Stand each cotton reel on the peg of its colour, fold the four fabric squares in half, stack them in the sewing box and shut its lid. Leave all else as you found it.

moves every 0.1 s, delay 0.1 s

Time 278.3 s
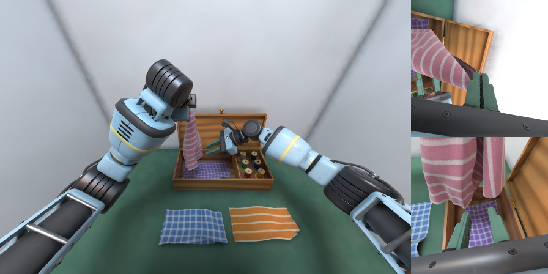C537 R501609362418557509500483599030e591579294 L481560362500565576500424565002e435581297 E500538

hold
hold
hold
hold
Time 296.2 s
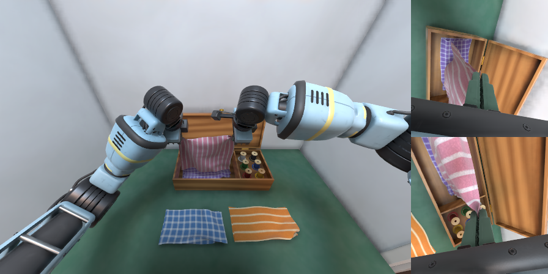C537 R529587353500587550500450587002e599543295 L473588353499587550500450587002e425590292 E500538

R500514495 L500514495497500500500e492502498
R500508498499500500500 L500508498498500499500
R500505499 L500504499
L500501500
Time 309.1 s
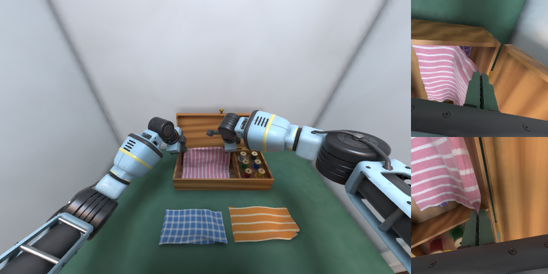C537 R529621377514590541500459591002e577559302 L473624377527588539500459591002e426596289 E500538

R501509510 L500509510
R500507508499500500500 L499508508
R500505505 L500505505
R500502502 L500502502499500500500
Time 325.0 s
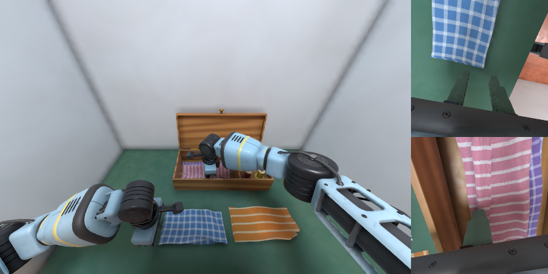C537 R503643353496600507487493599000e563572301 L460636289500600500500500400034e388597268 E500538

R513491505500490498500
R515494505500490497500
R517496505500490497500
R517497506500490498500
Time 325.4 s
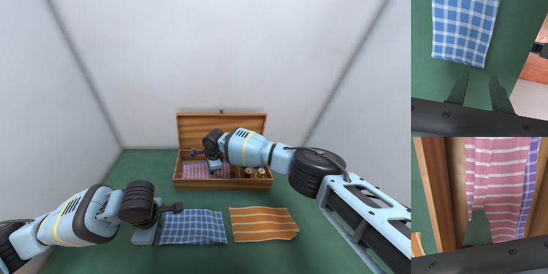C537 R508639355499600507472493596000e567569301 L460636289500600500500500400034e388597268 E500538

R517499505500490499500e509495500
R517500505500490499500e509495500
R516500505500490499500
R517503505500490499500
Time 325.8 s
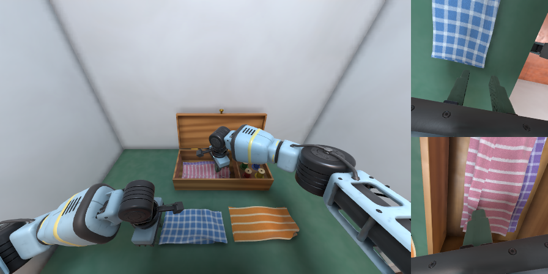C537 R516639358500600507457494590000e571568302 L460636289500600500500500400034e388597268 E500538

R516502505500490499500
R515503503500490499500
R512506502500490499500
R508509501500490499500
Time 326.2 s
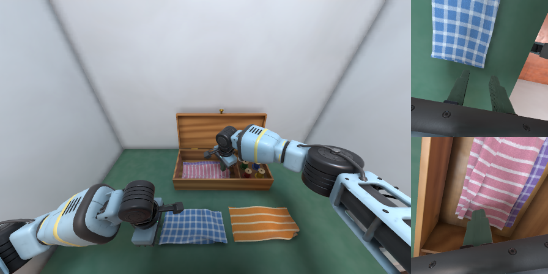C537 R523640360500600507444494583000e575569301 L460636289500600500500500400034e388597268 E500538

R505511500500493500500
R503510499500496500500
R501506499500497500500
R500502500
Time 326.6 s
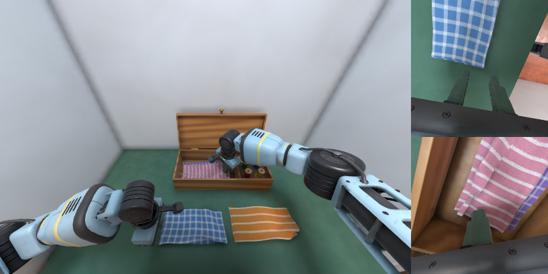C537 R525644359500600507436495577000e575571300 L460636289500600500500500400034e388597268 E500538

hold
hold
R498501497
R497501494
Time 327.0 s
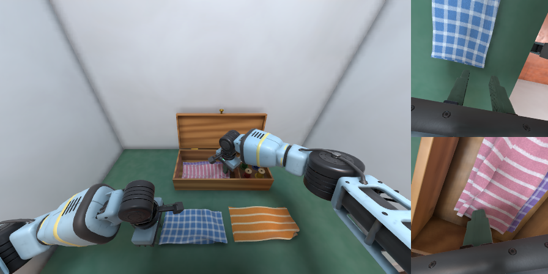C537 R525645359500600507435495576000e575571300 L460636289500600500500500400034e388597268 E500538

R495501493500501500500
R492502492
R489502494
R488502496
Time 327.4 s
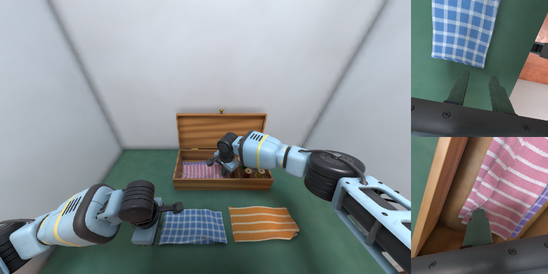C537 R521645356500600507436495577000e575572300 L460636289500600500500500400034e388597268 E500538

R487501498
R487501499
R487501499
R488501499
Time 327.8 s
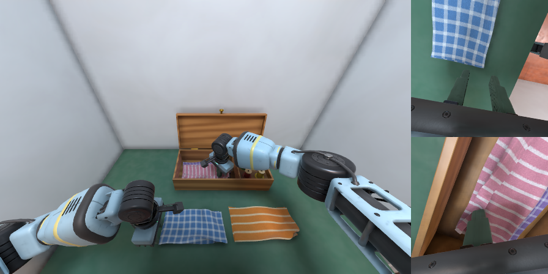C537 R516646355500600507436495577000e571572301 L460636289500600500500500400034e388597268 E500538

R488501499e489498502
R488501500500500501500
R487500500
R487500500
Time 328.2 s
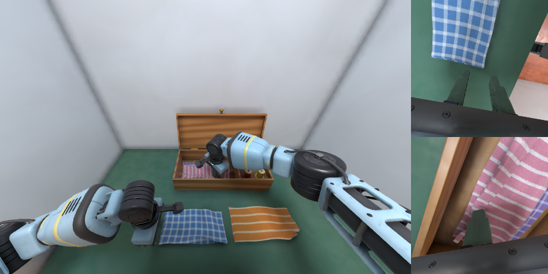C537 R510646355499600507436494577000e566572301 L460636289500600500500500400034e388597268 E500538

R487500500500500501500
R487501500500500502500
R487501500500500502500
R487501500500500502500
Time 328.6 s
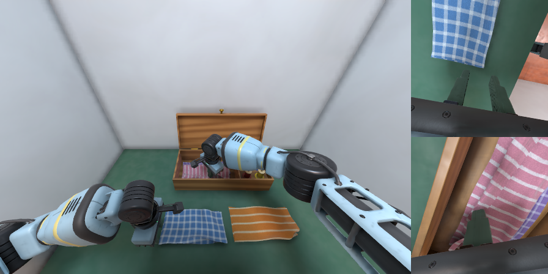C537 R504647355497600507436493577000e561573301 L460636289500600500500500400034e388597268 E500538

R487500500500500502500
R487500499500499502500
R490500500500500502500
R493500500
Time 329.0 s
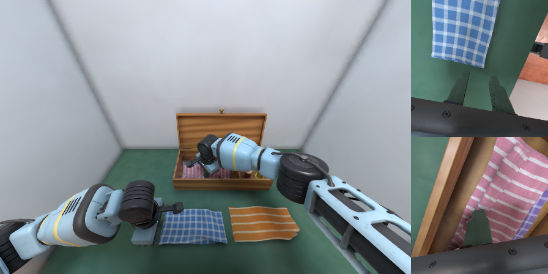C537 R499647355494600506436491576000e557574300 L460636289500600500500500400034e388597268 E500538

hold
hold
hold
hold
R504497503
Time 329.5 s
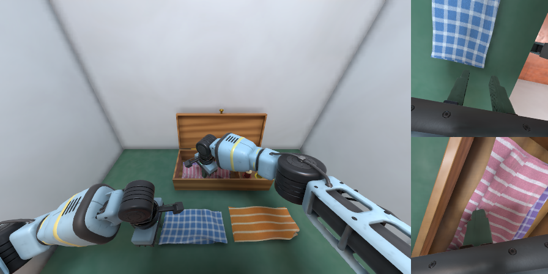C537 R498647355494600506436491577000e557574300 L460636289500600500500500400034e388597268 E500538

R509493505501499500500
R515493507501499499500
R520496508500499498500
R522499508500500498500
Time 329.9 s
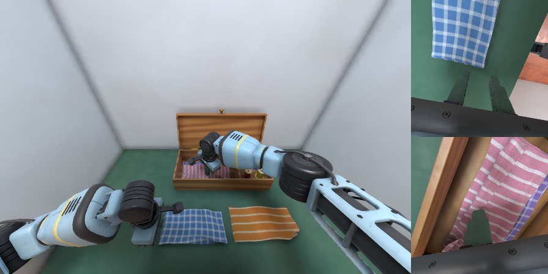C537 R503644357495600507435491576000e560573301 L460636289500600500500500400034e388597268 E500538

R522500507500500498500
R521504505500500497500e509497501
R519508504
R513509502500500498500
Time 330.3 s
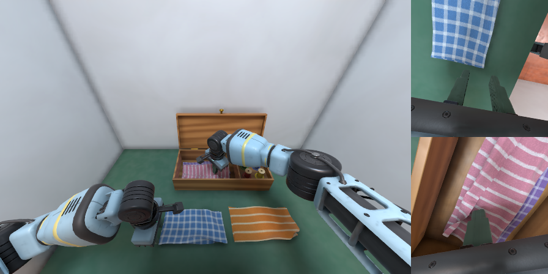C537 R514646360498600507435493576000e565572301 L460636289500600500500500400034e388597268 E500538

R507508500
R502504500
hold
hold
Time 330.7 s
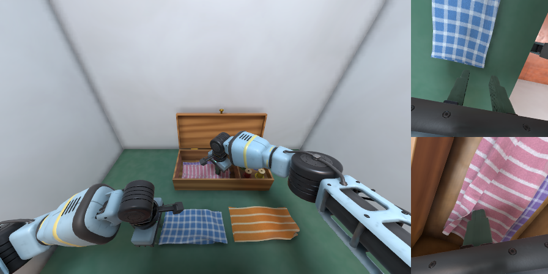C537 R516648360500600507435494576000e565573301 L460636289500600500500500400034e388597268 E500538

hold
R499502497
R497504494500501500500
R496504492
R494503491
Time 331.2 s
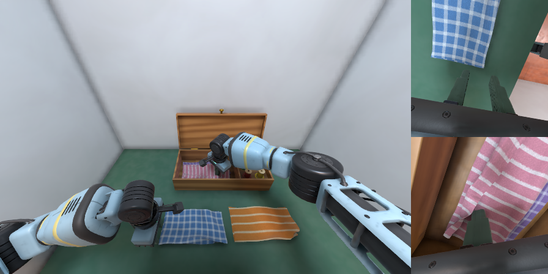C537 R515649358500600507436494576000e566573300 L460636289500600500500500400034e388597268 E500538

R491502492
R490501494
R488500496499500500500
R487500498
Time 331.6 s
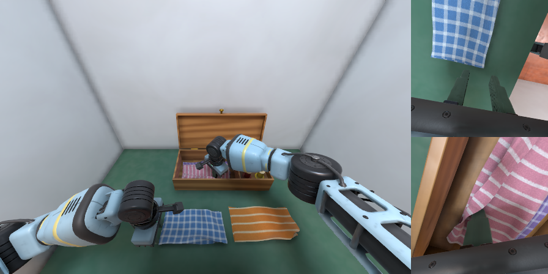C537 R511649355500600507436494576000e566574300 L460636289500600500500500400034e388597268 E500538

R487500499499500501500
R488500500499500502500
R488500500
R487500500500500501500
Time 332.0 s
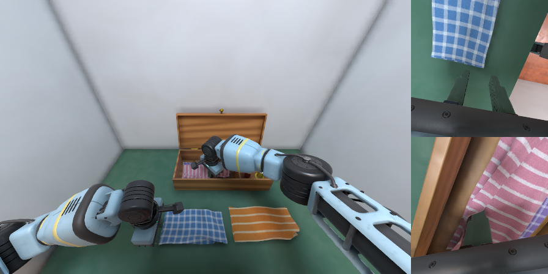C537 R505649355498600505436494577000e559575300 L460636289500600500500500400034e388597268 E500538

R487500500500500502500
R488500500499500502500
R488500500
R487500500499500501500
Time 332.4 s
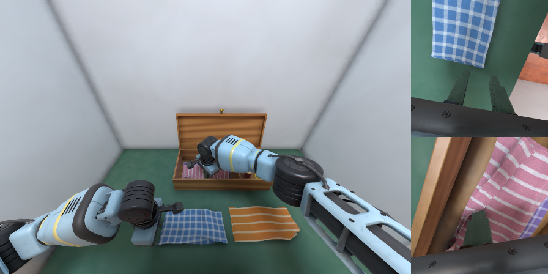C537 R499649355496600504436494577000e554575299 L460636289500600500500500400034e388597268 E500538

R487500500499500502500
R488500500
R491500500500500501500
R493500500
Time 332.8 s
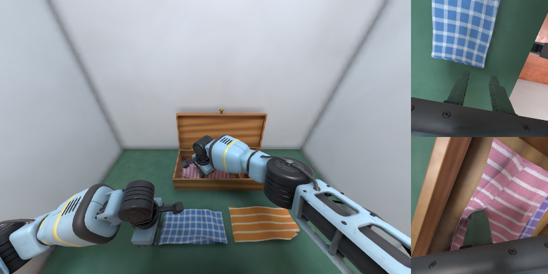C537 R494649355494600503436493577000e549576298 L460636289500600500500500400034e388597268 E500538

hold
hold
hold
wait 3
R497499500500500501500
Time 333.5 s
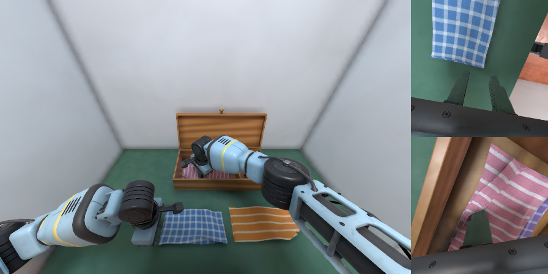C537 R493649355493600503436493577000e548576298 L460636289500600500500500400034e388597268 E500538

R494499500
R491499500499499502500
R489499500499499502500
R488499500499500502500
